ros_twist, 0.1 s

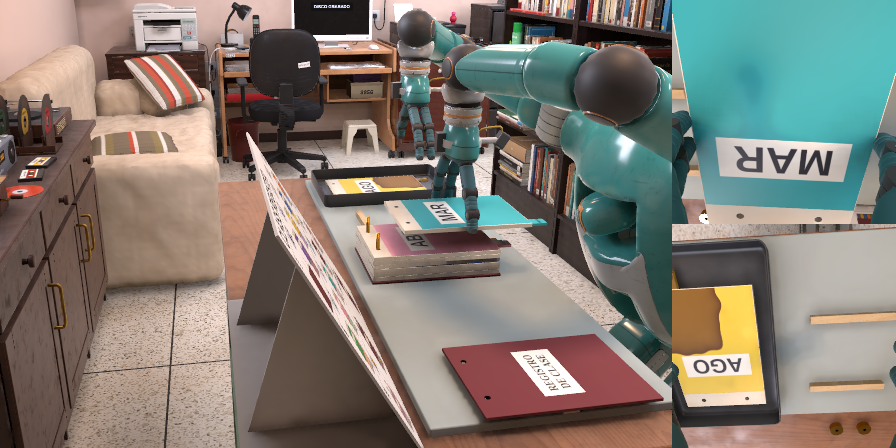R 394 -311 140, -1 0 -100, 10 100 0, 126, tips 0 -91 135, 12 90 136, -12 91 136. L 431 -17 105, 0 -1 -100, 12 99 -1, 126, tips 0 81 142, 12 -80 143, -12 -80 143. Base. Camera 932 1011 488, -26 -90 -34, -96 27 0

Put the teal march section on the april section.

right_twist: {linear: {x: 0.000, y: 0.000, z: 0.000}, angular: {x: 0.00, y: 0.00, z: 0.00}}
right_gripper: {position: 0.126}
right_thumb: {thumb_x: 0.000, thumb_y: 0.000, thumb_z: 0.000}
right_index: {index_x: 0.000, index_y: 0.000, index_z: 0.000}
right_middle: {middle_x: 0.000, middle_y: 0.000, middle_z: 0.000}
left_twist: {linear: {x: 0.120, y: -0.004, z: 0.001}, angular: {x: 0.00, y: 0.00, z: 0.00}}
left_gripper: {position: 0.126}
left_thumb: {thumb_x: 0.000, thumb_y: 0.000, thumb_z: 0.000}
left_index: {index_x: 0.000, index_y: 0.000, index_z: 0.000}
left_middle: {middle_x: 0.000, middle_y: 0.000, middle_z: 0.000}
cmd_vel: {linear: {x: 0.000, y: 0.000}, angular: {z: 0.00}}
